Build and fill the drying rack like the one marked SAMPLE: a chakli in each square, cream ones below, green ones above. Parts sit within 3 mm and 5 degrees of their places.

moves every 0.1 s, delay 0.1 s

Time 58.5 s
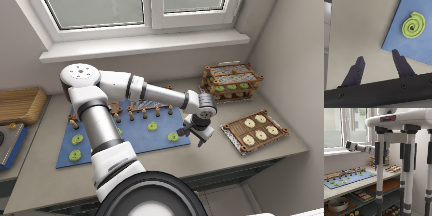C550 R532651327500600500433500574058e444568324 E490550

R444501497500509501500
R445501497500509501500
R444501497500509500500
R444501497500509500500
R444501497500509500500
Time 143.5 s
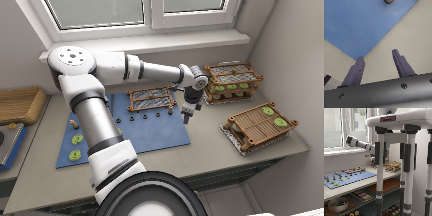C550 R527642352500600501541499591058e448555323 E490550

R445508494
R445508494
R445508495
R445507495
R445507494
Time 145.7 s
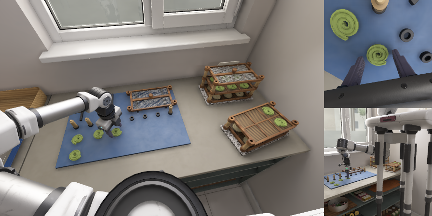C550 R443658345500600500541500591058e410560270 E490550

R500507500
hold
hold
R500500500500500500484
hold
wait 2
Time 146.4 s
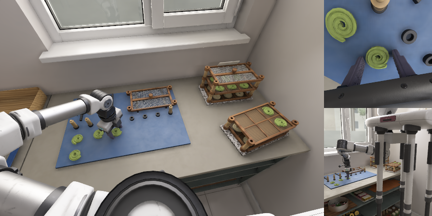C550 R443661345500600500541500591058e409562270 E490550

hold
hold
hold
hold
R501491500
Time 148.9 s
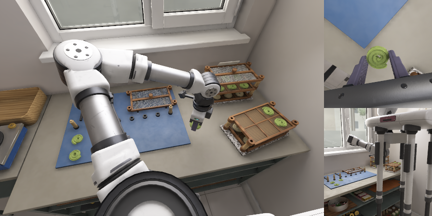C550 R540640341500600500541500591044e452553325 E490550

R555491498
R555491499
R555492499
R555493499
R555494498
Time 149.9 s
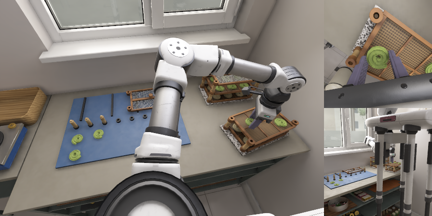C550 R599634338500600500541500591044e506558338 E490550

R548503499
R536504499
R524504499
R511503500
hold
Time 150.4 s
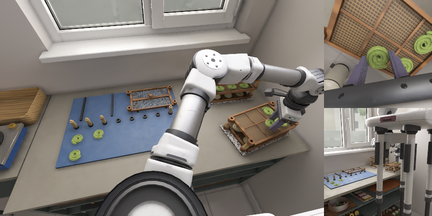C550 R619635337500600500541500591044e528563333 E490550

R500500501
hold
R500501500
R500508500
R500516500
R500517500
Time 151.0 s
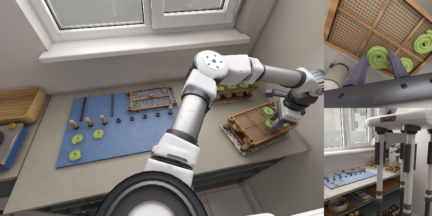C550 R619637337500600500541500591044e529564333 E490550

R500513500
R500507499
hold
hold
hold
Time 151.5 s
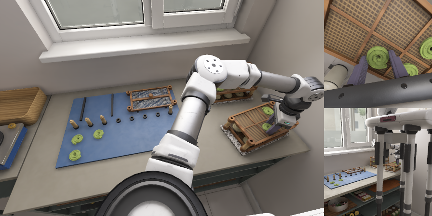C550 R619643337500600500541500591044e529567334 E490550

R500500500500500500505
hold
hold
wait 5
R499490501
R497481501
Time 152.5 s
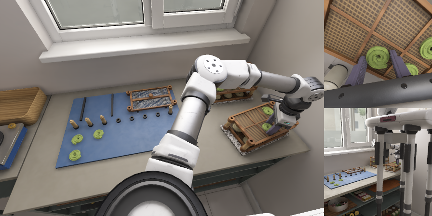C550 R619643337500600500541500591049e529567334 E490550

R489481500
R477487499
R462491501e464484508
R451494501500500501509
R445496501
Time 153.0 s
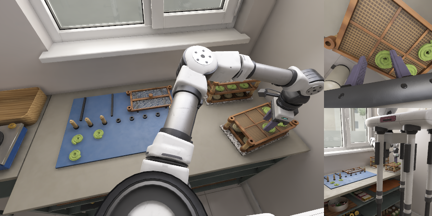C550 R609635337500600500541499591049e519561336 E490550

R444497500499500500500
R444498501
R444499501
R444500501
R444501500
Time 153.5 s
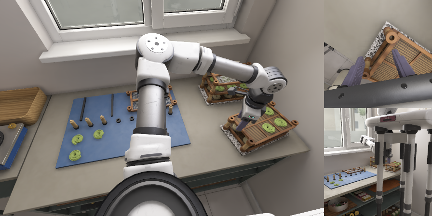C550 R580634338501600500541500591058e491554337 E490550

R444502500
R444503501e445509487
R444503501e444514484
R445503501
R445502501
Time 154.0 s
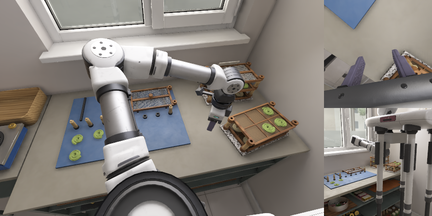C550 R550635339501600500541500591058e461556330 E490550

R444503501
R444503501
R444503500
R445503500
R445503501
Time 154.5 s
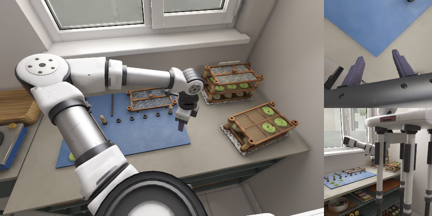C550 R520636340500600500541500591058e435555313 E490550

R445503501
R444503501
R444503501
R445503501
R445503501
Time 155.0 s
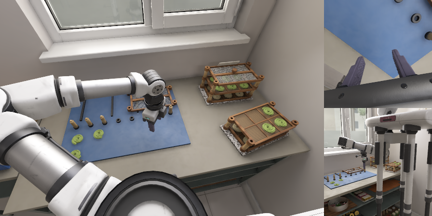C550 R490638341500600500541500591058e418556289 E490550

R445503501
R444503501
R444503501
R444503500
R445503500
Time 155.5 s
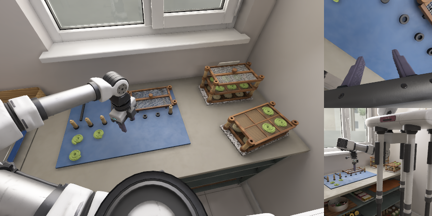C550 R460639341500600500541500591058e410558268 E490550

R445503501
R445504501
R449509501
R456515501501500500500
R471527501
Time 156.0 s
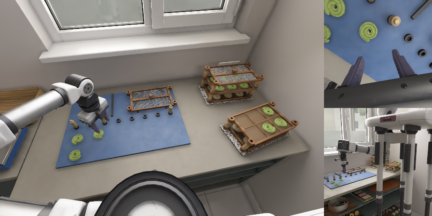C550 R431642342500600499541500591058e407562256 E490550

R484536500
R494533500
R498524500
R500512500
hold
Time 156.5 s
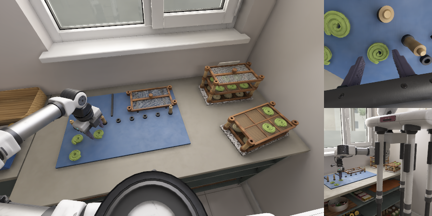C550 R422657342500600500541500591058e406571256 E490550

R501500500
hold
hold
R500504500
R500507500
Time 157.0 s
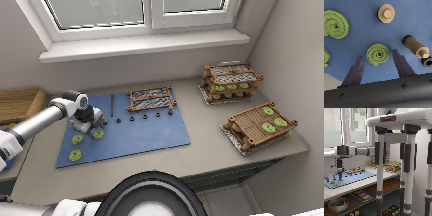C550 R422658342500600500541500591058e406571256 E490550

R500508501
R500507501
hold
hold
R500500500500500500486
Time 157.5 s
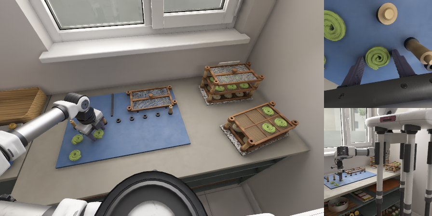C550 R422661342500600500541500591058e406573257 E490550

hold
hold
hold
hold
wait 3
R501489500
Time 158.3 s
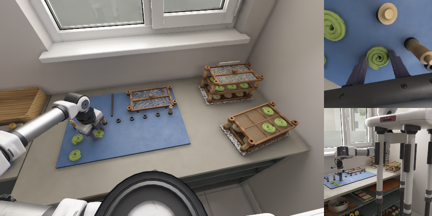C550 R422661342500600500541500591046e406573257 E490550

R503478500
R511475501
R522478501
R537482503
R549487504
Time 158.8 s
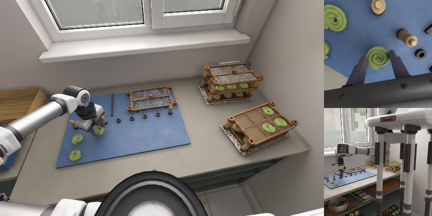C550 R427652343500600500541500591046e406568257 E490550

R555491504
R556493504
R556494504
R557494505
R557494505499500500500
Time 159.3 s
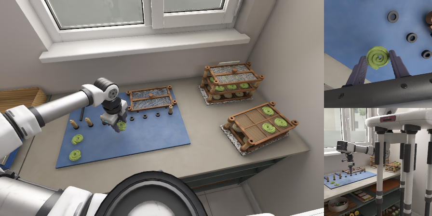C550 R455647344500600501541500591046e409563269 E490550

R556494504
R556494504
R556494504
R556494504e522501542
R556494505e524503542
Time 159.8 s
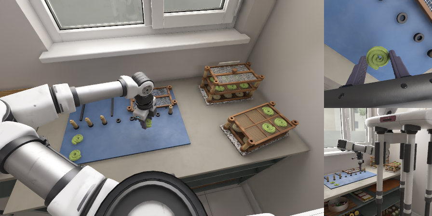C550 R486643346499600500541500591046e417561291 E490550

R556493505
R556493505
R556494504
R556494504
R556494504
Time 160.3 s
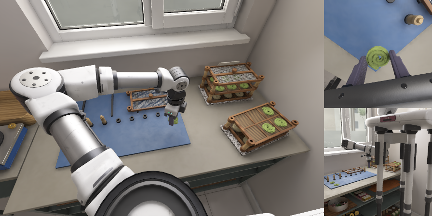C550 R516640348500600500541500591046e434562314 E490550

R556494505
R556494505
R557494505
R557494504
R556494504
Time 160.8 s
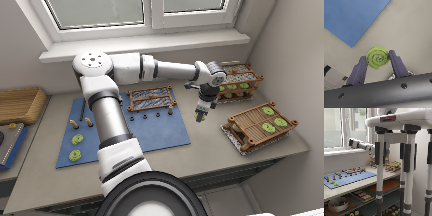C550 R546637350500600500541500591046e459562331 E490550

R556494504
R556495505
R556497505
R556499505
R557500505
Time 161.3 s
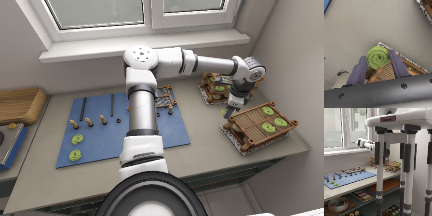C550 R577634352500600499541501591046e487563339 E490550

R556500504
R554502504
R549503504
R537504504
R524505503
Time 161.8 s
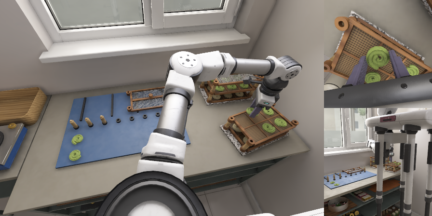C550 R606635354500600499541501591046e517568338 E490550

R512504502
R504501501
hold
hold
hold
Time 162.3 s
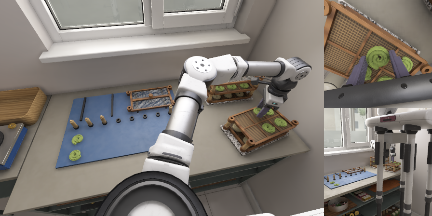C550 R613636355500600499541500591046e524569336 E490550

R499508500
R499516500
R500518500
R500514500
R500507500
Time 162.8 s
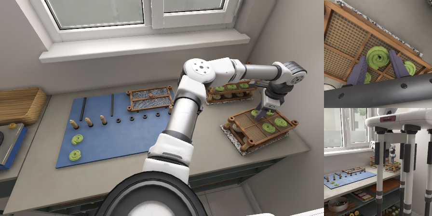C550 R612641355500600500541500591046e524572336 E490550

R500502500
hold
hold
hold
R500500500500500500505
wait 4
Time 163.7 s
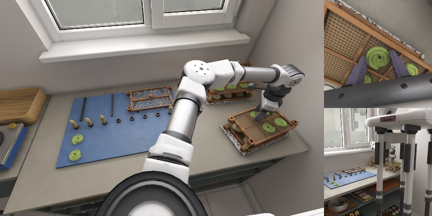C550 R612643355500600500541500591047e524573336 E490550

hold
R499490500
R497481500
R488480498
R476487495
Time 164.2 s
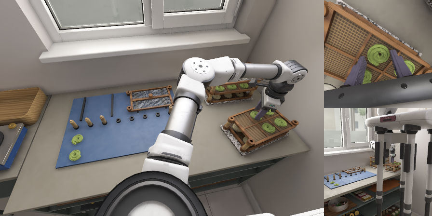C550 R611638355500600500541500591051e523571337 E490550

R462492493
R451494490500500500507
R445495489
R444497489
R444500489
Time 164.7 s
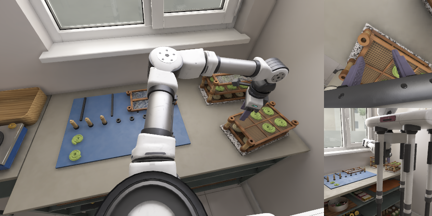C550 R588634350501600501541499591058e501564340 E490550

R444502489
R444503489
R445505489
R445506489
R444506489
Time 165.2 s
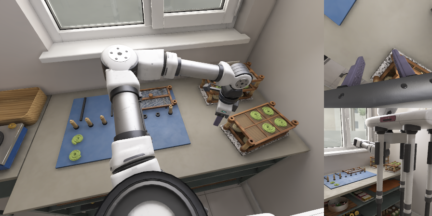C550 R558635345501600501541499591058e471561336 E490550

R445506489
R445506489
R445506489
R445506489
R445507489
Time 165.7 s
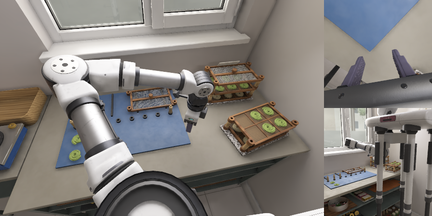C550 R528639339501600500541499591058e444560322 E490550

R445507489
R445506489
R445506489
R445507489
R446507489
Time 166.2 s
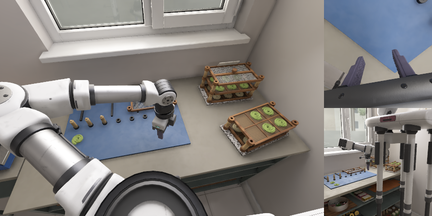C550 R499642334500600500541499591058e421560297 E490550

R446506489
R445506490
R445506490
R445506489
R445506489
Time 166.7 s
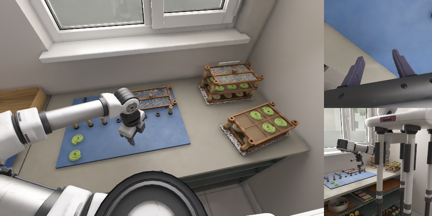C550 R469646328500600500541500591058e409560268 E490550

R445507489
R445507489
R445506490
R445506490e501507466
R445507489
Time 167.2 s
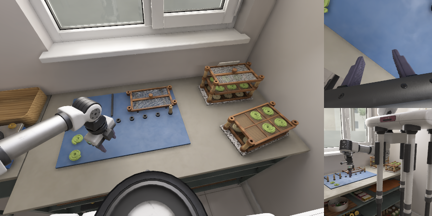C550 R439649323500600500541500591058e408561244 E490550

R445507489
R446507490
R449509490
R454512491
R466513494
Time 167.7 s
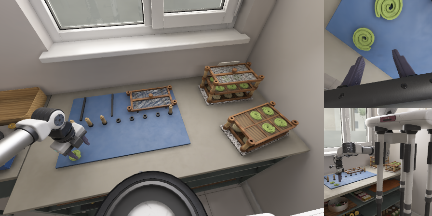C550 R411653317500600500541500591058e409565232 E490550

R479513496
R491508498
hold
R500500500
hold
R500501500
R500504500
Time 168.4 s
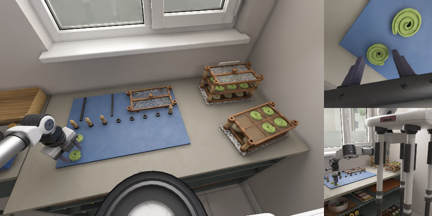C550 R403658316500600500541500591058e408568230 E490550

R500507500
R500509500
R501508501501500500500
R501504501
hold
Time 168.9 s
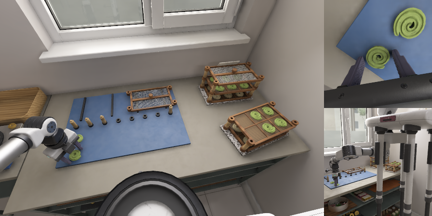C550 R403661316500600500541500591058e408570231 E490550

hold
R500500500500500500485
hold
hold
hold
hold
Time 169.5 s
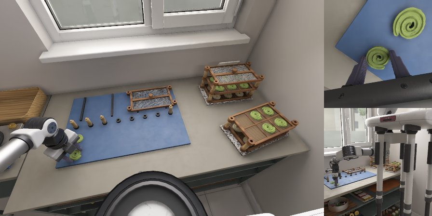C550 R403661316500600500541500591046e408570231 E490550

hold
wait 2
R501491500
R504483501
R514484504
R527490507
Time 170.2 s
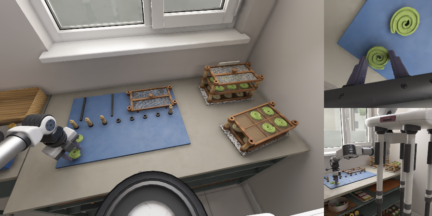C550 R404657316500600501541500591045e409568230 E490550

R541492511
R549492513
R553493513
R554494512
R554494512
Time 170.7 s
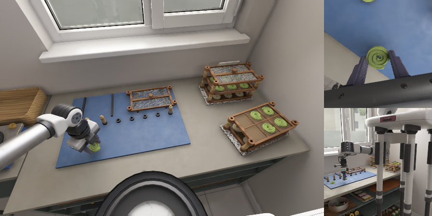C550 R428653322499600501541500591045e408564237 E490550

R554494512e497502530
R554494511499500499500e498501534
R554494510e500500538
R554494510
R555494509
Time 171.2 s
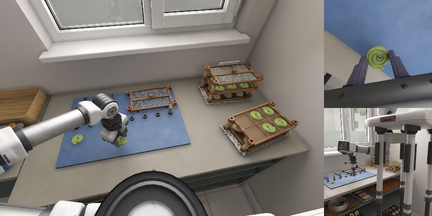C550 R457649328500600500541500591045e407563255 E490550

R555494508
R555494508
R554494508500500500500
R554494507
R554494506
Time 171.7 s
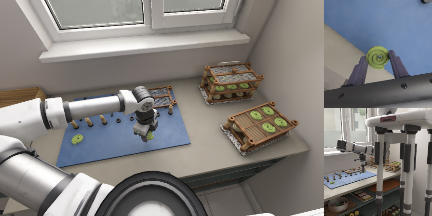C550 R487646332500600500541500591045e413562281 E490550

R555494505
R555494505
R555494504
R555494504
R555494503
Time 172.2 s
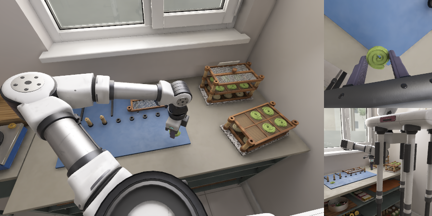C550 R517643334500600500541500591045e429562309 E490550

R555494502e546504539
R555494502e547504535
R555494501e550503531
R555493501
R555493500
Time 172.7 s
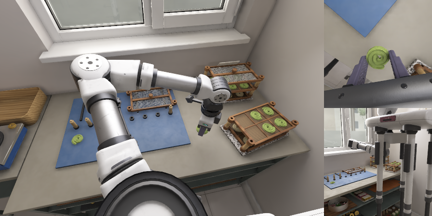C550 R546640335500600500541500591045e454564329 E490550

R555494499
R555494498
R555494498
R555494497
R554495496
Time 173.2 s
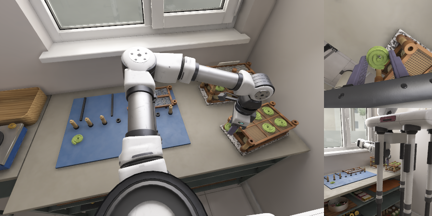C550 R576636333500600500541500591045e483564339 E490550

R552497496
R548500496
R536502496
R524503497
R512502499
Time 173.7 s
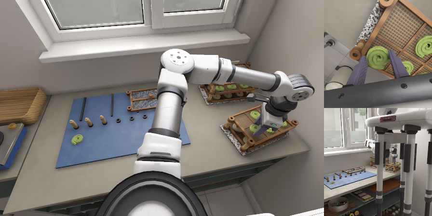C550 R600636331500600500541500591045e508566339 E490550

hold
hold
hold
hold
R500508501
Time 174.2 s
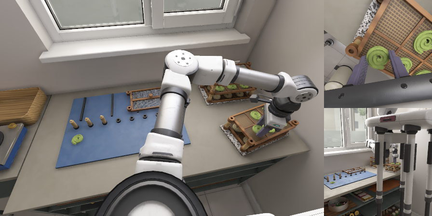C550 R602636331500600500541500591045e511566339 E490550

R500515500
R500517500
R499513500
R500507500
R500502500
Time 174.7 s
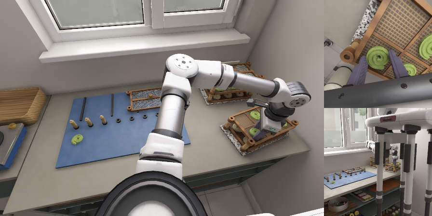C550 R602643331500600500541500591045e512569339 E490550

hold
hold
R500500500500500500505
hold
hold
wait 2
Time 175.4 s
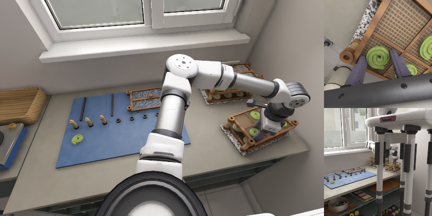C550 R602643331500600500541500591050e512570339 E490550

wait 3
R500490500
R499479500
R493472500500502500500
R484472500500503501500
R470479501500503500500
